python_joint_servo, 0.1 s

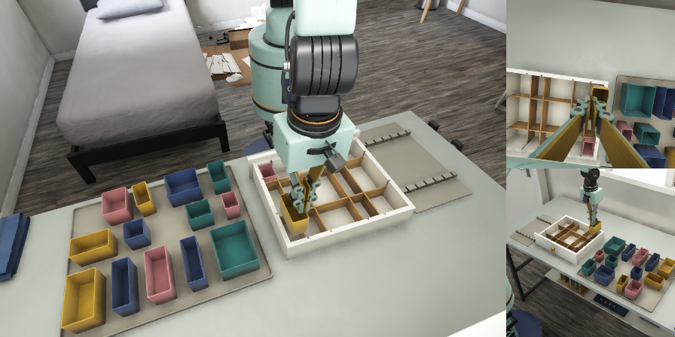R joints 20 39 108 -1 33 -18, 721 -260 164, 0 -1 -100, -3 -100 1, 2. Torso joints 150. Camera 1055 -462 713, -64 18 -75, 32 95 -5
arm.servo_j([0.358, 0.683, 1.887, -0.011, 0.567, -0.314])
arm.gripper.move(0.002)
torso.move(0.150)

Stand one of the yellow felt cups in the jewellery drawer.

arm.servo_j([0.358, 0.690, 1.887, -0.012, 0.562, -0.313])
arm.gripper.move(0.000)
